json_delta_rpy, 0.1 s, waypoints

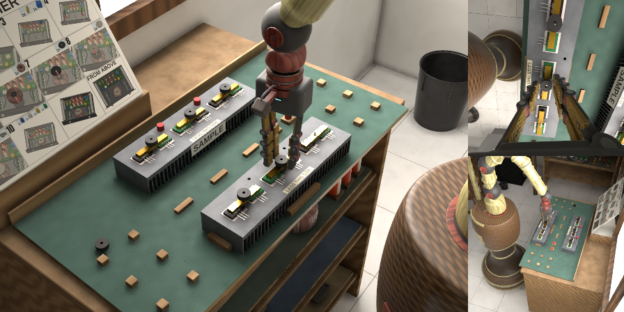R 292 -318 102, 0 1 -100, 69 -73 -1, 31. Base. Camera 616 502 890, -20 -72 -67, -96 28 -2

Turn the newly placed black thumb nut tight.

{"arm": {"position": {"x": 0.1, "y": 0.2, "z": 0.5}, "rotation": {"roll": 0.0, "pitch": 0.0, "yaw": 17.0}}}
